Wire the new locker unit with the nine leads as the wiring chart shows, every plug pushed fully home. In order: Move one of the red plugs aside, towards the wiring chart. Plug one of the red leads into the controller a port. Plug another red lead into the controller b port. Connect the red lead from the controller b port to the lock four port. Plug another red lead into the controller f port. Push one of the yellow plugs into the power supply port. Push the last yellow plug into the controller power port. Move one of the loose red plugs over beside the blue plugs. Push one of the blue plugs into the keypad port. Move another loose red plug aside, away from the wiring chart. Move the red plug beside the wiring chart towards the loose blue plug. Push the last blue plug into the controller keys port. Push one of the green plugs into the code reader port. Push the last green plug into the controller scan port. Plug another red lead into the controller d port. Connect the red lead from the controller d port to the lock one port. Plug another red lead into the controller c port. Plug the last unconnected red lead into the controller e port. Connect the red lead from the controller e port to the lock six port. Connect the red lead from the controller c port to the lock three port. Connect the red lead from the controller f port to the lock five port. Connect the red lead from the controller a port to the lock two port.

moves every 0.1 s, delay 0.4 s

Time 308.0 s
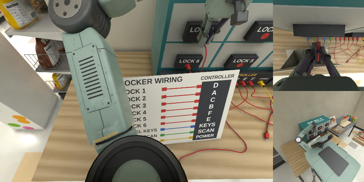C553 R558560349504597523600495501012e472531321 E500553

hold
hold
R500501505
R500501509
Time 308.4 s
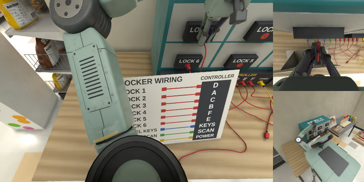C553 R559560350504597523600495501012e472532322 E500553

R500502511
R500504511
R500505510504500499500
R500505507505500499500
R500502503501500500500
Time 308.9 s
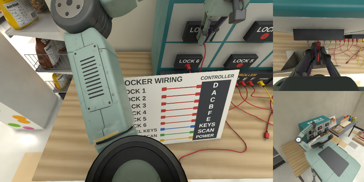C553 R559560352504597523600495501012e473532322 E500553

R500500502498500500500
R500499501498500500500
hold
hold
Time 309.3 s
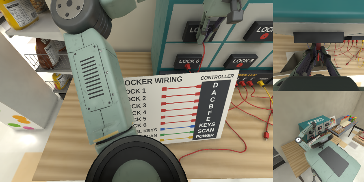C553 R559560353505596526600495500012e472532323 E500553

R500500501500500500512
hold
hold
hold
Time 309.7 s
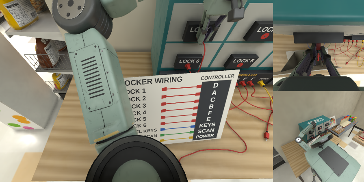C553 R558560353505597523600495500012e473532323 E500553

R500499499
R500492497e500493496
R499484494
R499480492
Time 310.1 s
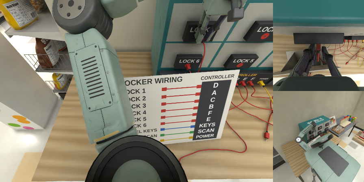C553 R558560353505597523600495500024e473533323 E500553

R500481492500501500512
R502484492
R503489493500502500500
R503494496
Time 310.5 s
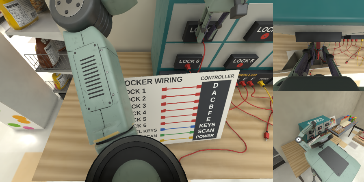C553 R558556352505597523600495500024e473530321 E500553

hold
R500500500
hold
hold
